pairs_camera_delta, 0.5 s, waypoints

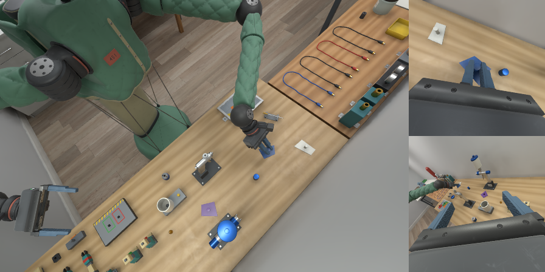R -404 224 574, 98 13 18, -11 99 -11, 110. L 274 60 823, 63 66 42, -63 74 -23, 14. Base. Camera 911, -12 -39 -91

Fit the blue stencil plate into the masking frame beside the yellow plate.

R: position x=+0 y=+0 z=+0 rotation rx=+0.0 ry=-0.1 rz=+0.0 | L: position x=-88 y=-136 z=+60 rotation rx=+4.3 ry=+13.4 rz=+31.8 grip=-14 | base forward=+0 left=+0 turn_left=+0.0
